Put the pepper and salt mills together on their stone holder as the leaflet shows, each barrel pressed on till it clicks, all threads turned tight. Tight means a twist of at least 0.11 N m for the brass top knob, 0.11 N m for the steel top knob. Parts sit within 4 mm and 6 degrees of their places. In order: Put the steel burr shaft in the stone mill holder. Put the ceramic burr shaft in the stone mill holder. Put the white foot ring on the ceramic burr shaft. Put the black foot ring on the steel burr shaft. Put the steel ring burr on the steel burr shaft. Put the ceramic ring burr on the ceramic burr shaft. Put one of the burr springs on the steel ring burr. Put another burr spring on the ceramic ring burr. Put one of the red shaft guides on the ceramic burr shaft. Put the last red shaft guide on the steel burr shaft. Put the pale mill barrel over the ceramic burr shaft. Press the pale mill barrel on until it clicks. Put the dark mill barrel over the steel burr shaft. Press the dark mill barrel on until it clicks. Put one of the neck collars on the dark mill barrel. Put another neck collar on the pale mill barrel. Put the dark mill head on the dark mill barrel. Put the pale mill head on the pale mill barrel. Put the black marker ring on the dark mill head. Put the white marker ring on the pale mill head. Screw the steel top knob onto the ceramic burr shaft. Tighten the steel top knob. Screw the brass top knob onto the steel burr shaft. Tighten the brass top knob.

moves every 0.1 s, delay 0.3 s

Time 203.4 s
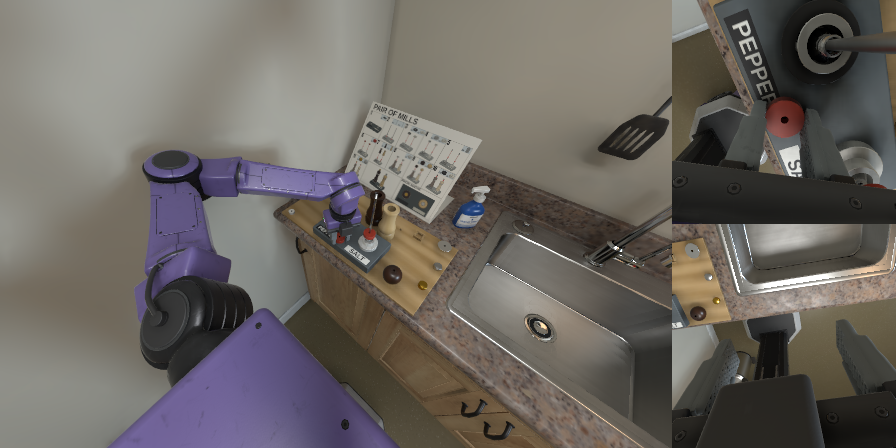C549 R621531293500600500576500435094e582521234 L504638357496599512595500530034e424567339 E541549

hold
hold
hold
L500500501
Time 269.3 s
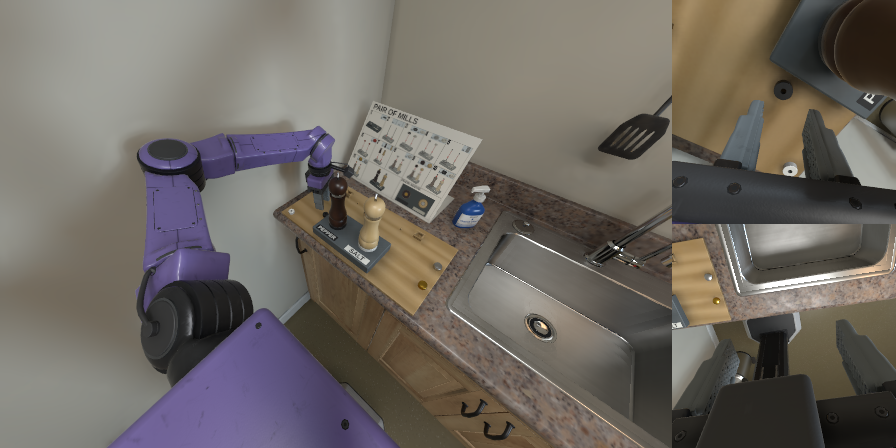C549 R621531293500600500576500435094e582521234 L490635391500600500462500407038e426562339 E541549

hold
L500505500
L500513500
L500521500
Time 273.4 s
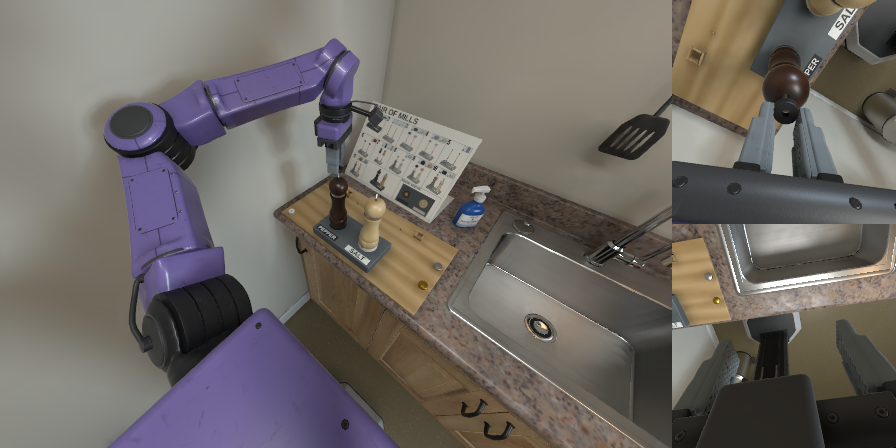C549 R621531293500600500576500435094e582521234 L501586374500600500462500407021e428545335 E541549

L500507500
L500505499
hold
hold
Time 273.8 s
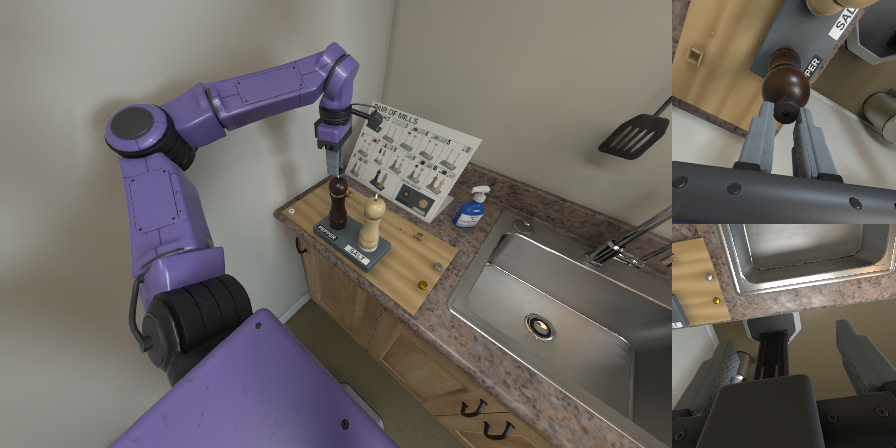C549 R621531293500600500576500435094e582521234 L501588374500600500462500407021e428546335 E541549

L500500500
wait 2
L500504500
L500508500
L500511500
L500512500
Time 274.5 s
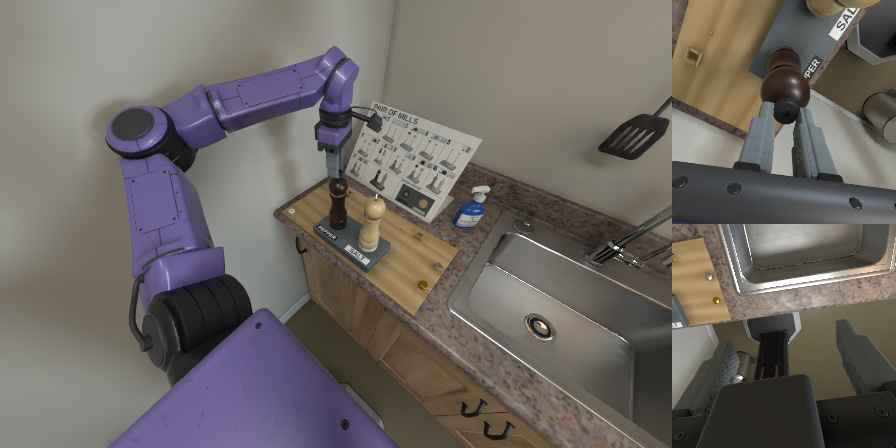C549 R621531293500600500576500435094e582521234 L501589374500600500462500407021e428546335 E541549

hold
hold
hold
hold
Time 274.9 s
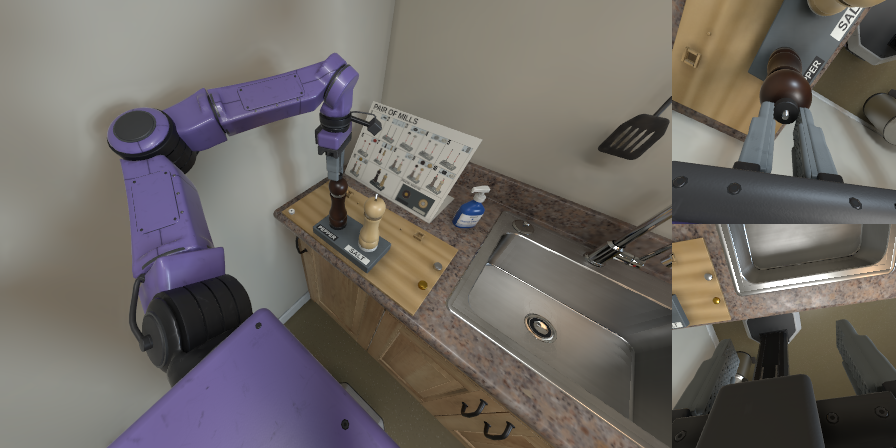C549 R621531293500600500576500435094e582521234 L501592374500600500462500407021e427548335 E541549

L500500499500501500515
hold
hold
L500500500
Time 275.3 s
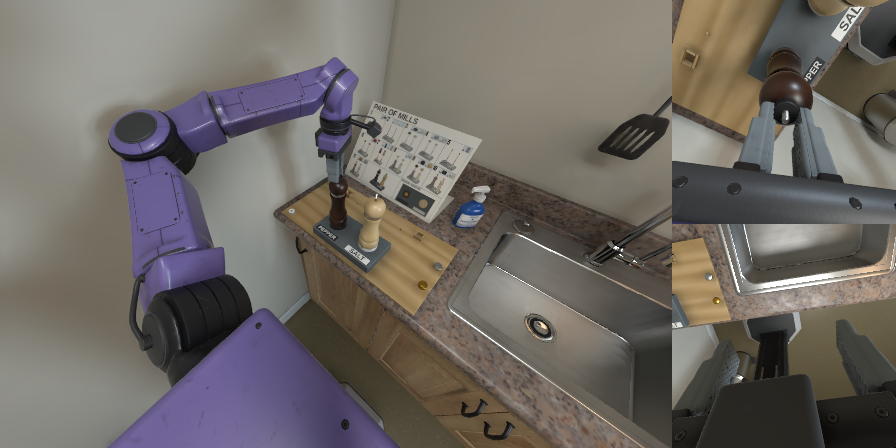C549 R621531293500600500576500435094e582521234 L501593374500600500462500407021e427548335 E541549

L499498500500499500510
L496491501499495498500
L491484502498490495500
L486485504498485492500
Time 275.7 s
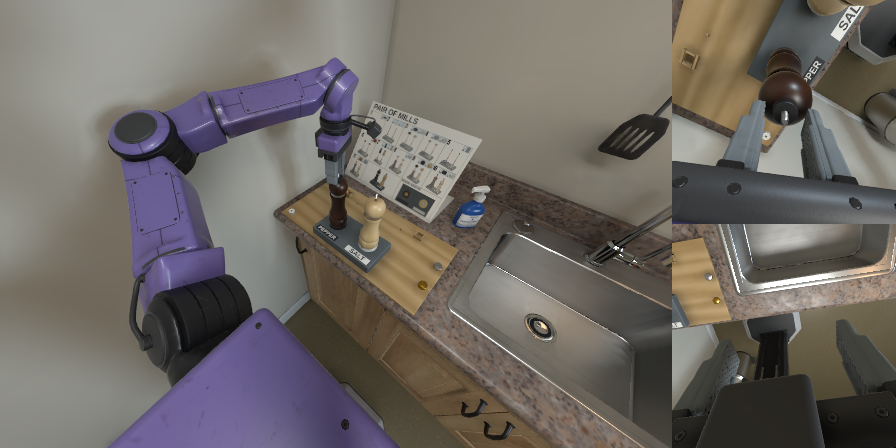C549 R621531293500600500576500435094e582521234 L501593374500600500462500408046e427548335 E541549

L481491505497482490500
L479500507498480490500
L479506509498479489500
L480510510499479490500
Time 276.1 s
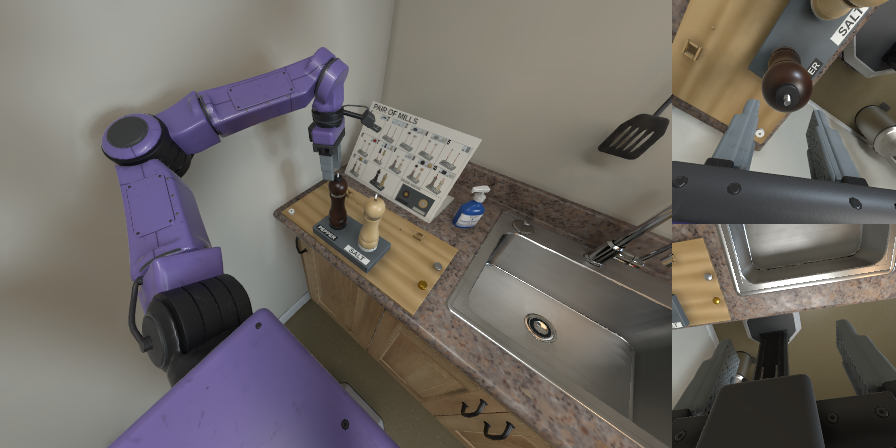C549 R621531293500600500576500435094e582521234 L497588375507600498475500403046e422551334 E541549

L481513510499478490500
L481515510500478490500
L482517511501478490500
L483519512501478490500
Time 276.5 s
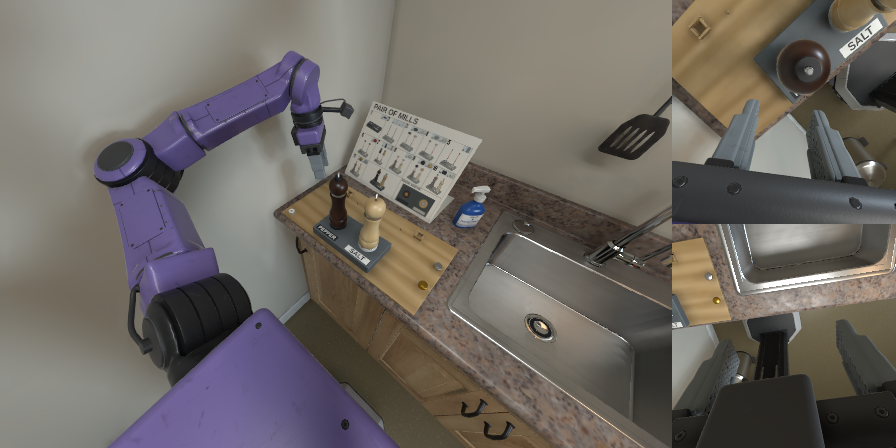C549 R621531293500600500576500435094e582521234 L490591378520598500499500400046e414561331 E541549

L484521513502478491500
L485523512503478491500
L485525512503478492500
L484526512504478492500
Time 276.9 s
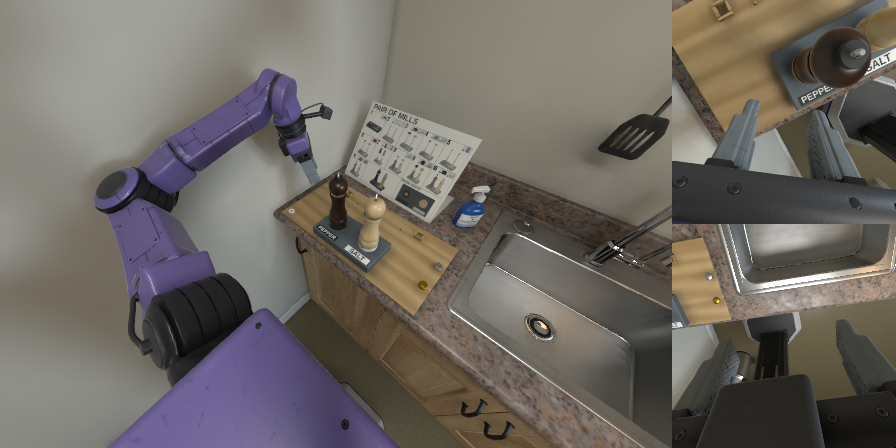C549 R621531293500600500576500435094e583521234 L484597382530595507524500403046e408573327 E541549

L483528511504478492500
L482530511505478492500
L482531510505478492500
L481532510506478492500
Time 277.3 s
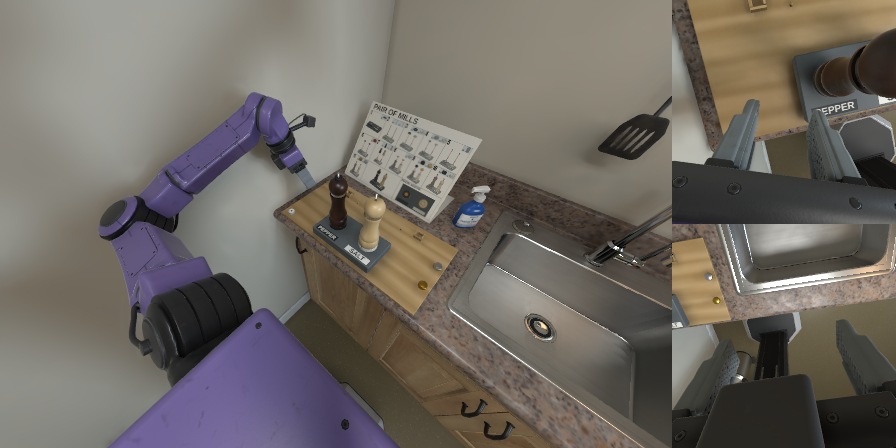C549 R621531293500600500576500435094e582521234 L479606386536591520548500412046e403586321 E541549

L481532510507478493500
L480533510507478493500
L480533510507478494500
L479533511507478494500
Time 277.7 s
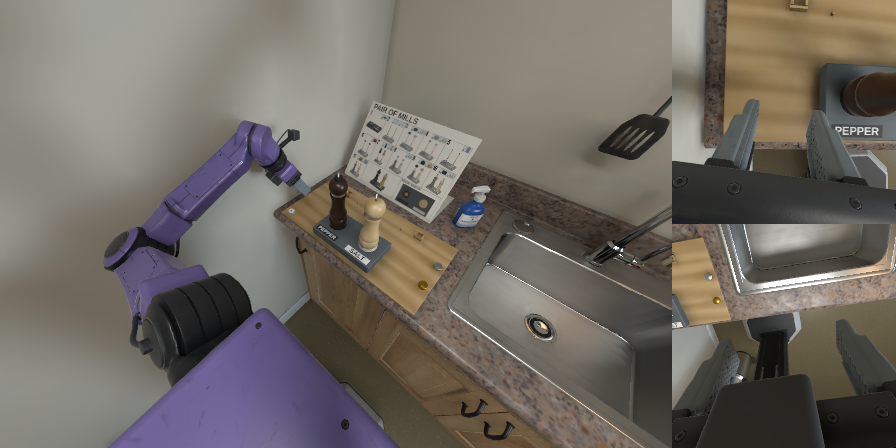C549 R621531293500600500576500435094e582521234 L473616389537586534568500427046e401599312 E541549

L479532511508478496500
L480529512507479496500
L483525510506482497500
L488517507504487498500
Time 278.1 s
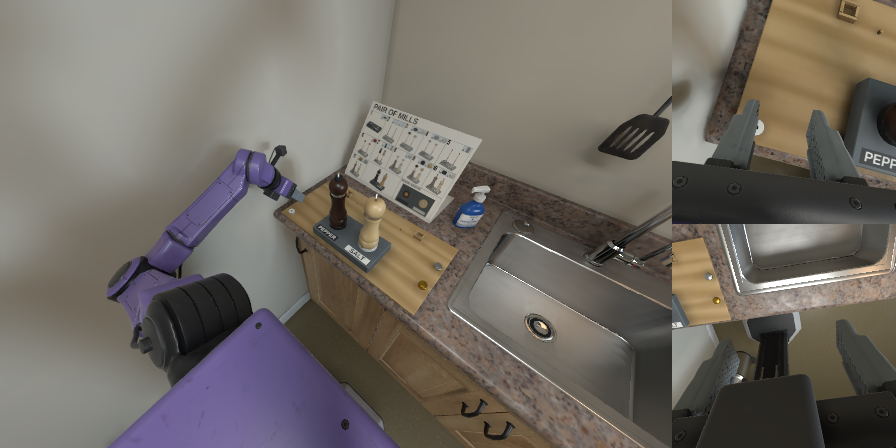C549 R621531293500600500576500435094e582521234 L466627393532580550584500446046e401610302 E541549

L494509504
hold
hold
hold
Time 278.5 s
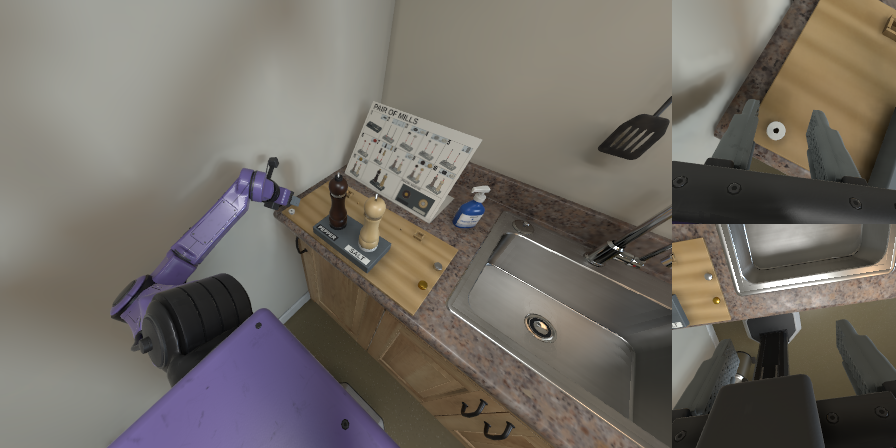C549 R621531293500600500576500435094e582521234 L461634396525577559592500462046e403615297 E541549

L500509500e497496498
L500518500e495494496
L500525500
L500525499
L500520499
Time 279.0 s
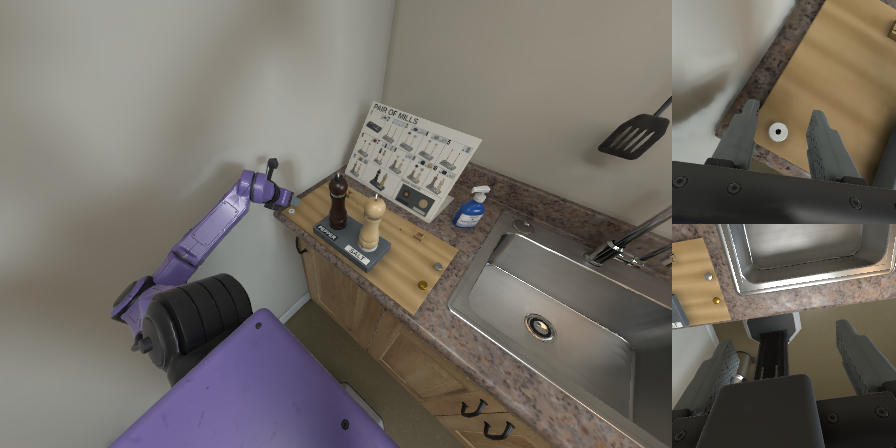C549 R621531293500600500576500435094e582521234 L461635396524576560593500462046e402615296 E541549

L500515499
L500508500
L500504500
hold
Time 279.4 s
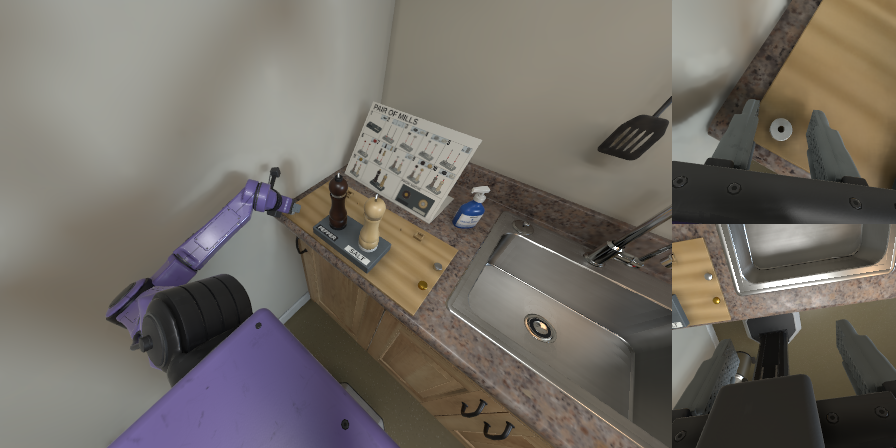C549 R621532293500600500576500435094e582521234 L461643396525577560592500462046e402615294 E541549

hold
hold
L500500500500500500460
L500500500500500500460
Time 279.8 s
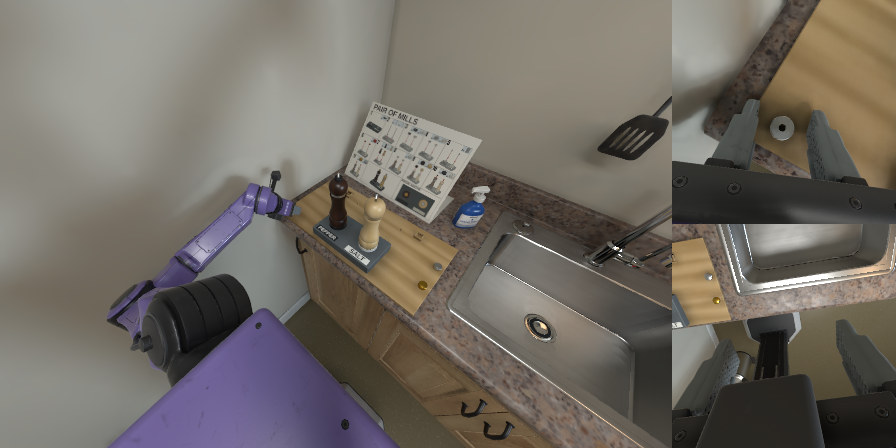C549 R621532293500600500576500435094e582521234 L461645396524577560592500462046e402616294 E541549

L500500500500500500460
L500500500500500500479
hold
hold
L502491498
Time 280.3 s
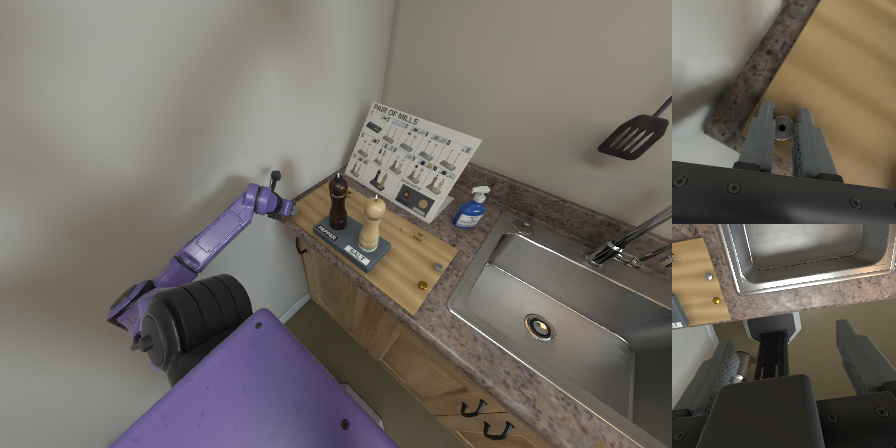C549 R621532293500600500576500435094e582521234 L461645396524577560592500462021e402616294 E541549

L504475494500499500500
L508457490500498500500
L512443485
L517437482500498500500
L522435480e497478524
L527437479e499475529
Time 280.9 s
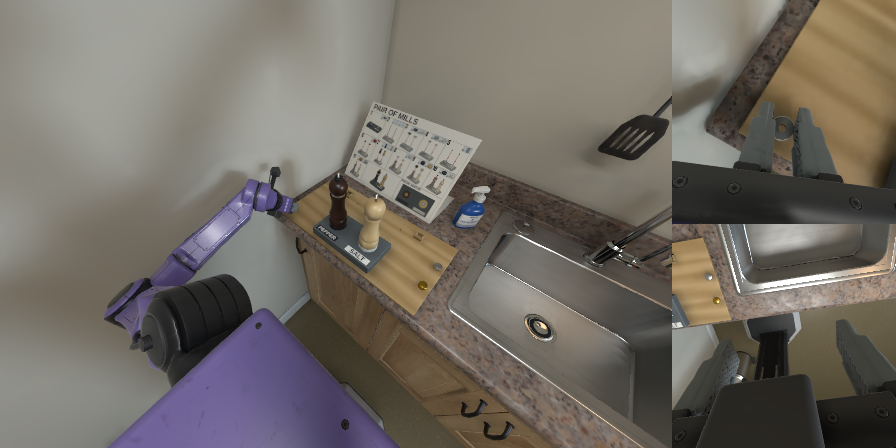C549 R621532293500600500576500435094e582521234 L463636394524576560593500463021e400612296 E541549

L531439479e503471535
L536441478
L540444477500501500500
L543448474500502500500
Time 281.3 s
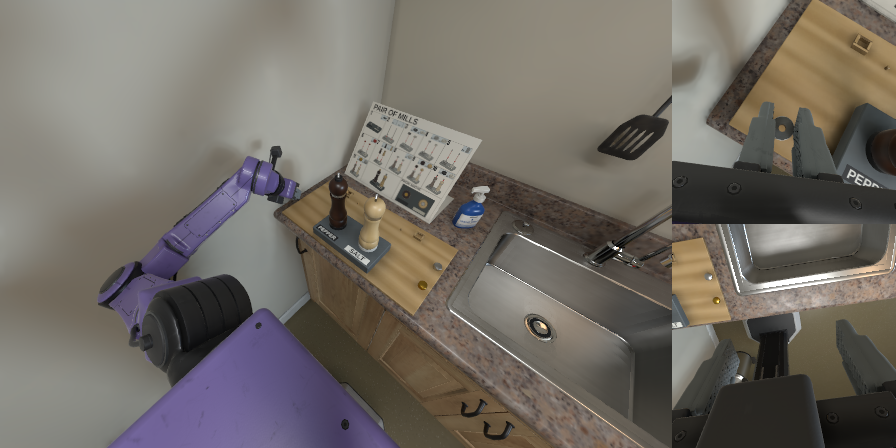C549 R621531293500600500576500435094e582521234 L470615388523576560594500465021e399604305 E541549

L545452471
L547457467500502500500
L549462464500502500500
L551468461
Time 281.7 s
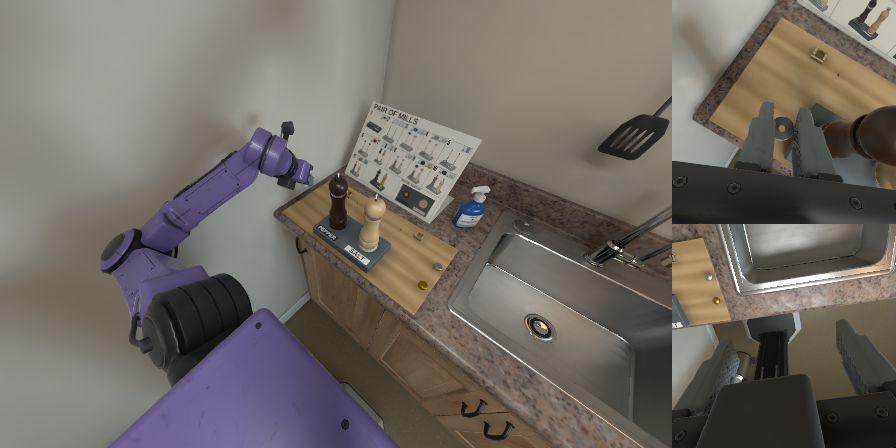C549 R621531293500600500576500435094e582521234 L483597380523576560593500464021e402590318 E541549

L554474460499502500500
L557480462e536429520
L561487465
L560498470
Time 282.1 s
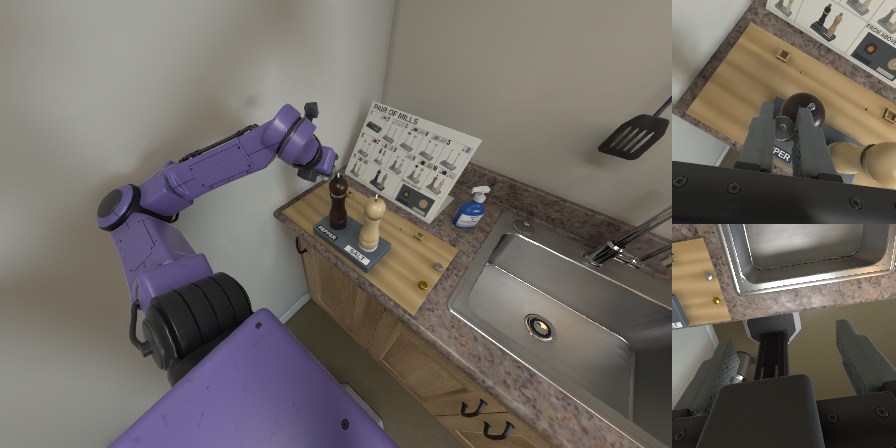C549 R621531293500600500576500435094e582521234 L499584368524576560593501462021e409568328 E541549

L555510476
L541515484
L524512491
L509506497500500499500
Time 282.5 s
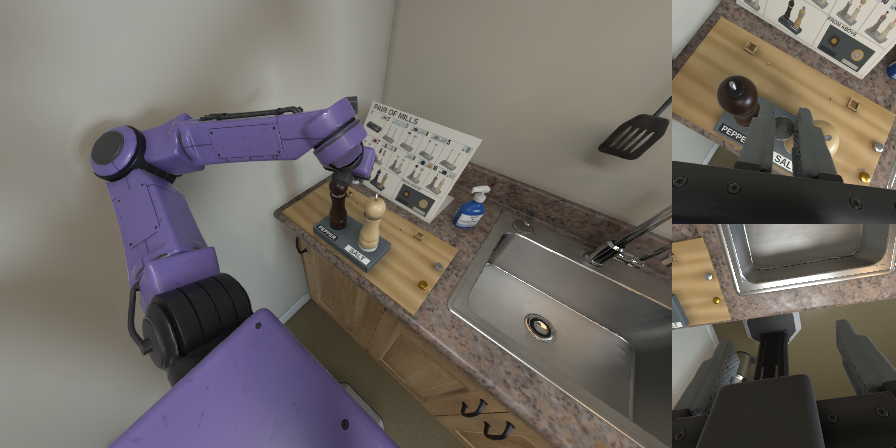C549 R621531293500600500576500435094e582521234 L518580357523577559592501462021e424547333 E541549

hold
hold
L500500500
hold
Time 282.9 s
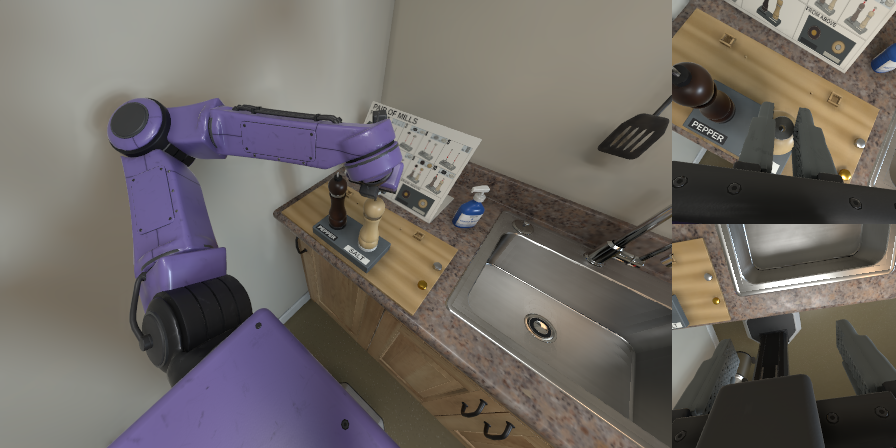C549 R621531293500600500576500435094e582521234 L526584354524577559592500462021e430544335 E541549

L501502500
L500504501
L500507501
L500507501
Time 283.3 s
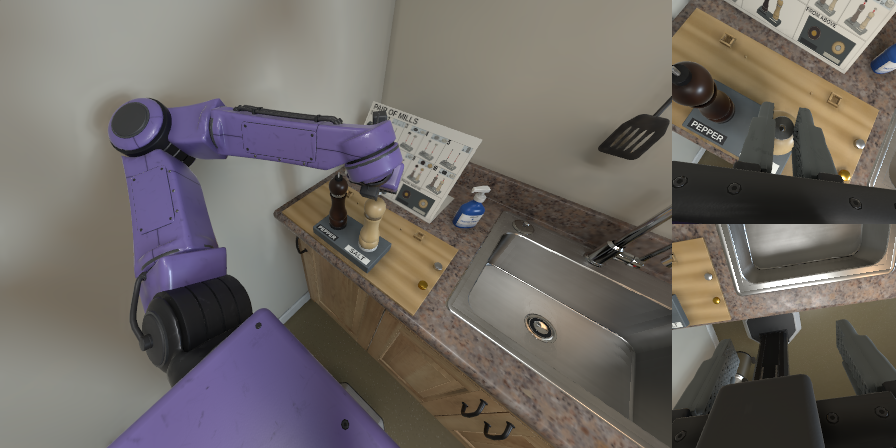C549 R621531293500600500576500435094e582521234 L526584354524577559592500462021e430544335 E541549

L500506500
hold
hold
hold
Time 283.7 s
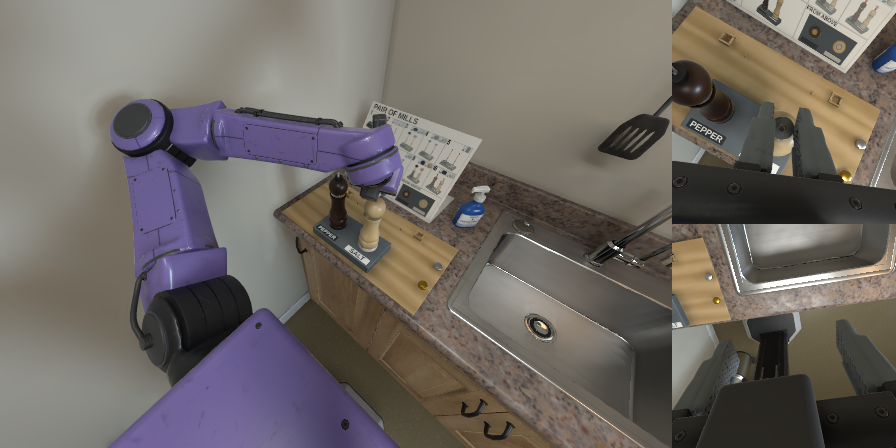C549 R621531293500600500576500435094e582521234 L527586355524577559592500462021e430545335 E541549

L500504500
L500508500
L500511500
L500511500
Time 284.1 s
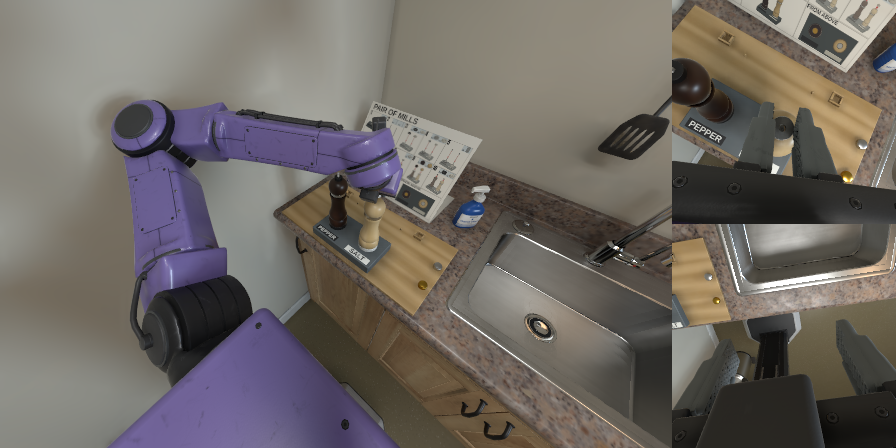C549 R621531293500600500576500435094e582521234 L526587355524577559592500462021e430545335 E541549

L500508499
hold
hold
hold
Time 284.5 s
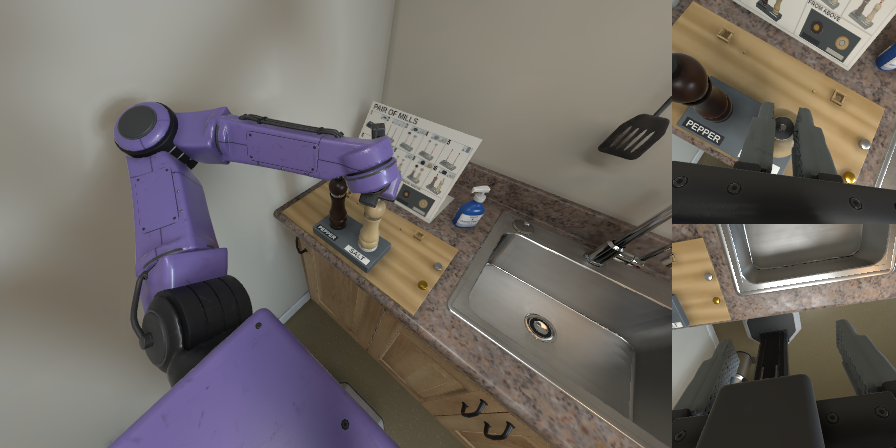C549 R621531293500600500576500435094e582521234 L526590355524577559592500462021e430546336 E541549

L500500500500500500515
hold
hold
hold
L501497500500501500513
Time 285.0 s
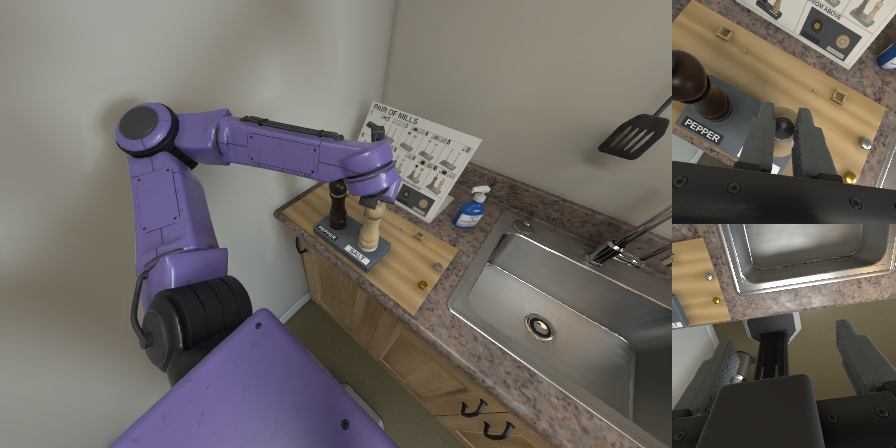C549 R621531293500600500576500435094e582521234 L527591354524577559592500462036e430546336 E541549

L506485497498503500500
L514472494496507501500
L529473487493512503500
L543484479490516506500
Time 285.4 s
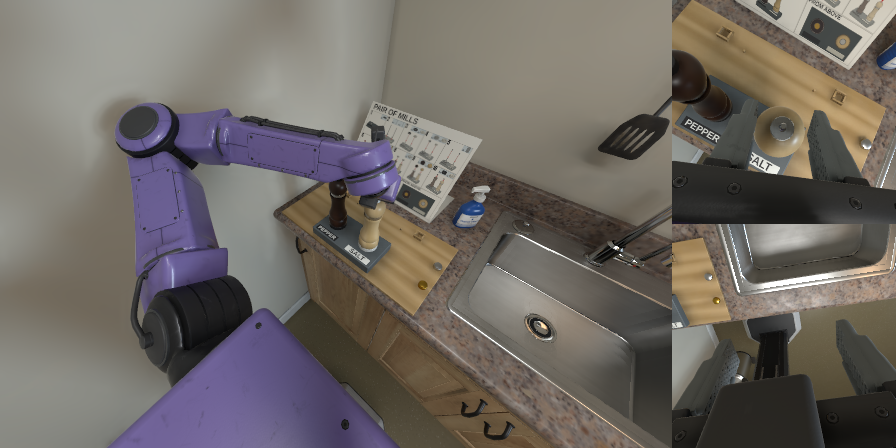C549 R621531293500600500576500435094e582521234 L527590354525577559592500461049e431546336 E541549

L553506474487518508500
L555524473486518509500
L552540475485517510500
L546549477485515511500
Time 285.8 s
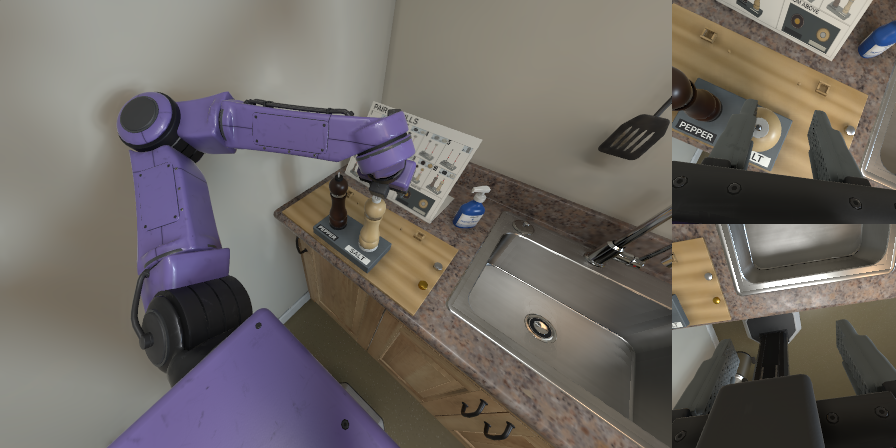C549 R621531293500600500576500435094e583521234 L536583350528582549586500450049e440540337 E541549

L541556481485515512500
L538560484486515512500
L535562488487516513500
L533564491488516513500
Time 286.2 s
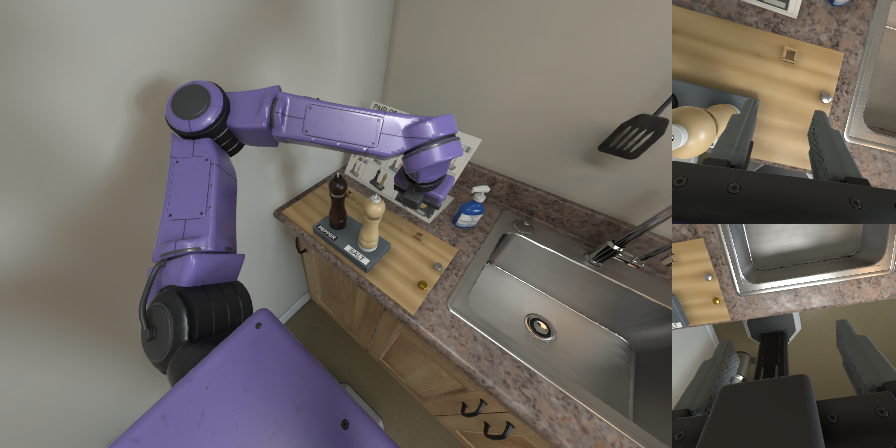C549 R621531293500600500576500435094e582521234 L553595342525592530576501434049e459541340 E541549

L532564494489516513500
L532563495490516513500
L530558495492515512500
L528549494494514510500
